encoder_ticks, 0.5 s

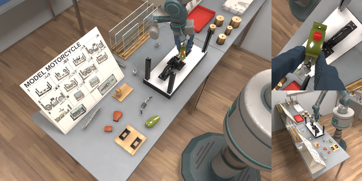R joints 0 34 114 -14 41 74, 492 -43 967, -14 -16 -98, 87 45 -20, 25. Torso joints 267. Base. Camera 192 644 1706, 36 -42 -83, -78 -62 -2
2051,2437,3340,1884,2517,2886,25,267,0,0,2048

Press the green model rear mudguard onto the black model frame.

1866,2532,3306,1561,2557,3642,13,267,0,0,2048
